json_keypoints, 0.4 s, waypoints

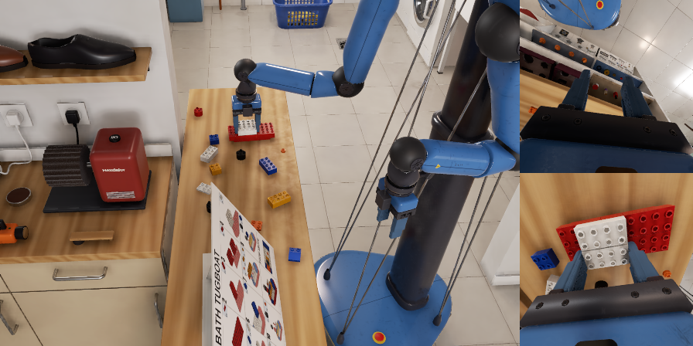R 395 -421 46, 0 -1 -100, -98 21 0, 63. L 234 217 157, 0 0 -100, 0 100 0, 49. Base. Camera 791 863 1034, -24 -71 -67, -94 33 0
{"right": {"points": [394.8, -420.0, 166.5, 435.5, -429.6, 46.7, 354.8, -412.3, 46.3]}, "left": {"points": [233.7, 217.0, 277.2, 233.8, 251.8, 157.2, 233.8, 182.4, 157.1]}, "base": [0.0, 0.0, 0.000]}

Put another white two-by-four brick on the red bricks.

{"right": {"points": [395.0, -420.2, 164.7, 430.4, -427.7, 44.7, 359.3, -413.2, 44.7]}, "left": {"points": [235.3, 215.5, 277.1, 235.2, 250.5, 157.2, 235.2, 181.0, 157.0]}, "base": [0.0, -0.1, 0.000]}
